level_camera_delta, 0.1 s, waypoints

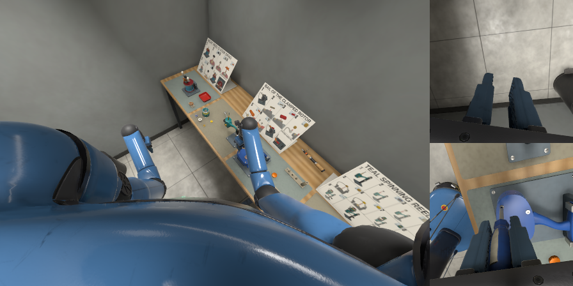R 156 762 393, 0 100 1, 83 -1 56, 24. L -410 804 384, 0 100 0, -95 0 -31, 23. Base. Camera 936, 0 88 48, 100 0 0

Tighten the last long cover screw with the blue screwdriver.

R501504499499501500476 L500501500500500500500 B499500500
